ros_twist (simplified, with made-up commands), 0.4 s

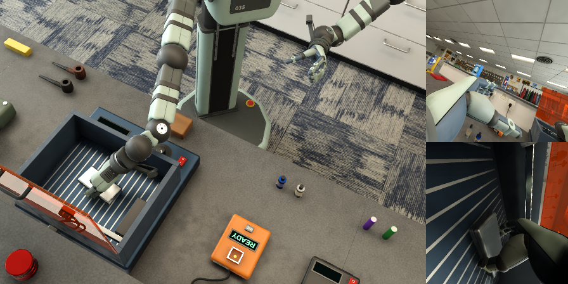R 583 -599 75, -41 -32 -85, 60 -80 1, 56, tips 13 5 104, 19 73 105, 6 73 105, -9 36 47. L 470 24 277, 29 -96 -3, -89 -26 -37, 81, tips 13 10 103, 18 -89 104, 3 -89 105, -11 -90 102. Camera 1198 -506 1217, -50 19 -85, 29 96 5

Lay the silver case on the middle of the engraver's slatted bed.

right_twist: {linear: {x: 0.000, y: 0.000, z: 0.000}, angular: {x: 0.00, y: 0.00, z: 0.00}}
right_gripper: {position: 0.072}
right_thumb: {thumb_x: 0.000, thumb_y: -0.032, thumb_z: 0.000}
right_index: {index_x: 0.000, index_y: 0.029, index_z: 0.000}
right_middle: {middle_x: 0.000, middle_y: 0.025, middle_z: 0.000}
right_ring: {ring_x: 0.000, ring_y: -0.002, ring_z: 0.007}
left_twist: {linear: {x: 0.000, y: 0.000, z: 0.000}, angular: {x: 0.00, y: 0.00, z: 0.00}}
left_gripper: {position: 0.081}
left_thumb: {thumb_x: 0.000, thumb_y: 0.000, thumb_z: 0.000}
left_index: {index_x: 0.000, index_y: 0.000, index_z: 0.000}
left_middle: {middle_x: 0.000, middle_y: 0.000, middle_z: 0.000}
left_ring: {ring_x: 0.000, ring_y: 0.000, ring_z: 0.000}
